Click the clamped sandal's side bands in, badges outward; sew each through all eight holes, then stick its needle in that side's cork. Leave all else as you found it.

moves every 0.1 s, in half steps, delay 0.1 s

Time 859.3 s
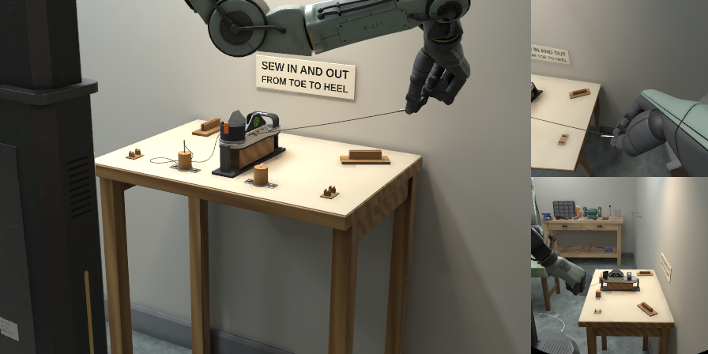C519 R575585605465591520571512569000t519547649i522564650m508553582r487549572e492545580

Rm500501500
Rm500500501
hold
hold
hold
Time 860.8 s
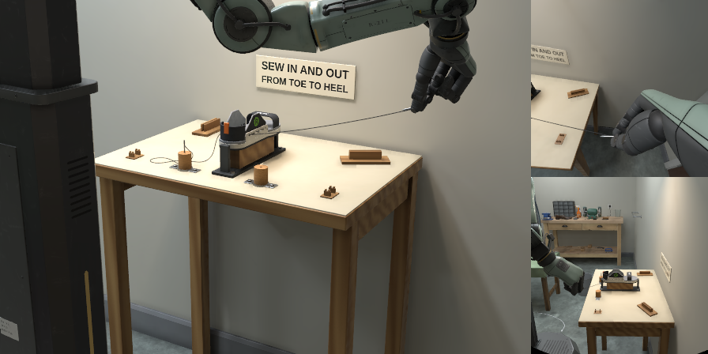C519 R576584604465592520571512569000t519546649i523564651m508553582r487549572e494543579

hold
hold
hold
hold
hold
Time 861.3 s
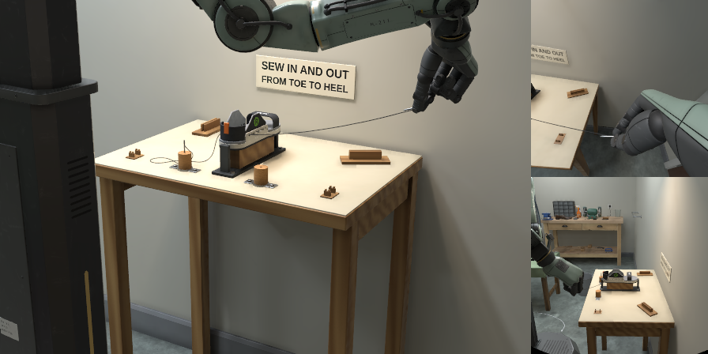C519 R577584603465592520571512569000t519546649i523564651m508553582r487549572e494542579

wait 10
R496500503501500498500
R481506517502492488500
R464514533504482480500
R453518540505478475500
R452518542505476475500
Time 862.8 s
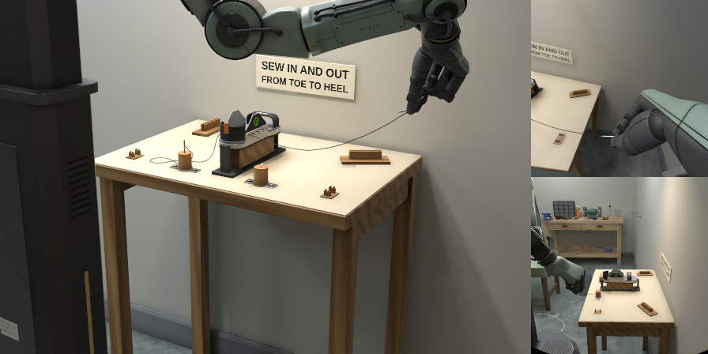C519 R573586607471594519567505574000t519546649i523564651m508553582r487549572e489547580

R453518540505476475500
R454516538505476475500
R455516537506478476500
R455516537506478476500
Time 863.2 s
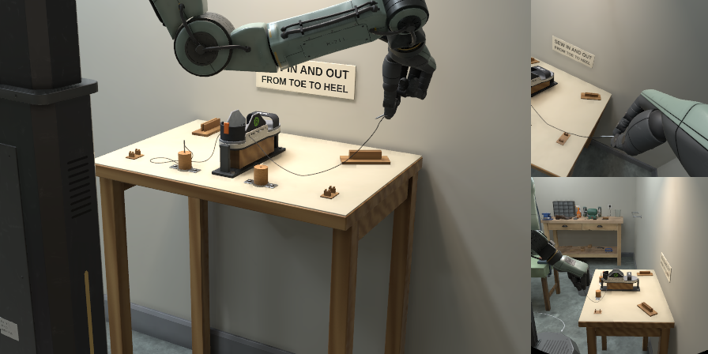C519 R565589614485597519555492583000t519546649i523565651m508553582r487549572e475555584

R453518536506476476500
R453518536506476476500
R454516534506476476500
R454516534505476475500
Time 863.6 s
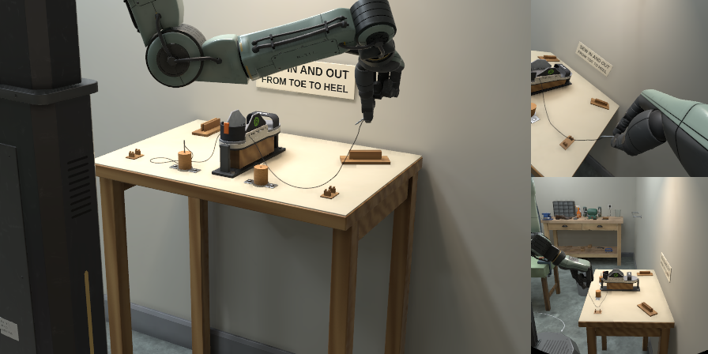C519 R554593624503597522534478592000t519546649i523565651m508553582r487549572e462560586

R454518534506478473500
R452518533506478476500
R453518531506476476500
R452518533505476475500
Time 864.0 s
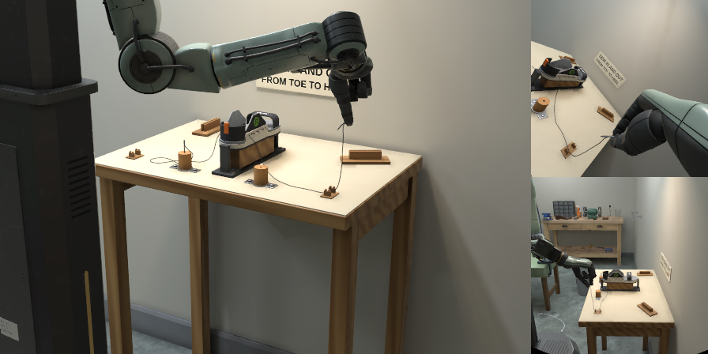C519 R544597631517595528512470595000t519547649i523565651m508553582r487549572e450563587

R452518533505478475500
R453520531506476476500
R451520530506476476500
R450522532506478476500
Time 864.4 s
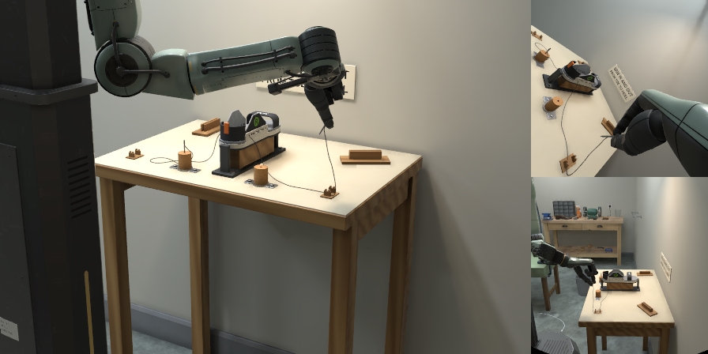C519 R534601639529589535488466594000t519547649i523565651m508553582r487549572e440564588

R450522532506476473500
R449522531506476473500
R449524531506478476500
R446526532506476476500t501507498i501493498
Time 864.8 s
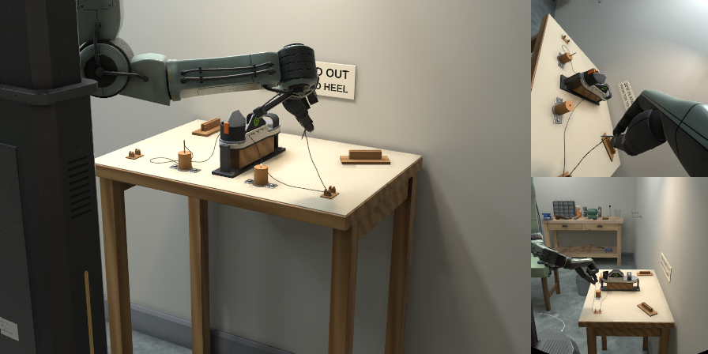C519 R523605646539580545466467588000t519547649i523565651m508553582r487549572e430564587

R447528530505476475500m500500499
R448530528505476475500r500501499
R447534526505476475500
R448534524506478476500m500500499
